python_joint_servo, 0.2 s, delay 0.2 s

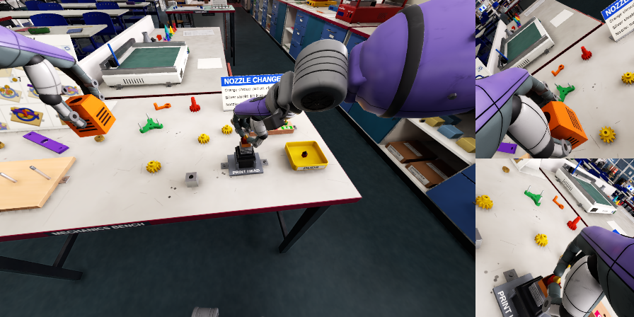R joints 146 33 -113 115 -107 39 -134, 509 25 94, 6 6 -100, 66 75 8, 3, tips 18 33 106, 18 59 107, 7 43 72, -10 40 63. L joints 140 85 -75 133 80 -93 58, 427 319 207, 0 0 -100, -97 -24 0, 45, tips 16 -19 125, 24 -78 126, 6 -78 125, -10 -44 55. Torso joints 302. Camera 196 9 377, 66 8 -75, 12 -99 0
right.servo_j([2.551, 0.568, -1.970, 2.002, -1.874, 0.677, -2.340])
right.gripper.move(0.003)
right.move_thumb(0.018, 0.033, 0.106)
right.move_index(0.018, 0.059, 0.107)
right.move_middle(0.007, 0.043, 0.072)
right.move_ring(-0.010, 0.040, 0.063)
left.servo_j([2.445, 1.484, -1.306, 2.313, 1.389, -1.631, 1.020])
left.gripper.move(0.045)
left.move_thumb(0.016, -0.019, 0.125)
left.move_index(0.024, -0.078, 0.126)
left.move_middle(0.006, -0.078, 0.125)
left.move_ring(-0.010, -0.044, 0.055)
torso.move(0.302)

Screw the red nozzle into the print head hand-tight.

right.servo_j([2.543, 0.552, -1.956, 2.034, -1.993, 0.765, -2.131])
right.gripper.move(0.000)
right.move_thumb(0.021, 0.055, 0.092)
right.move_index(0.023, 0.037, 0.092)
right.move_middle(0.007, 0.043, 0.067)
right.move_ring(-0.010, 0.041, 0.058)
left.servo_j([2.445, 1.484, -1.306, 2.312, 1.389, -1.630, 1.019])
left.gripper.move(0.029)
left.move_thumb(0.017, -0.038, 0.121)
left.move_index(0.023, -0.068, 0.124)
left.move_middle(0.006, -0.070, 0.123)
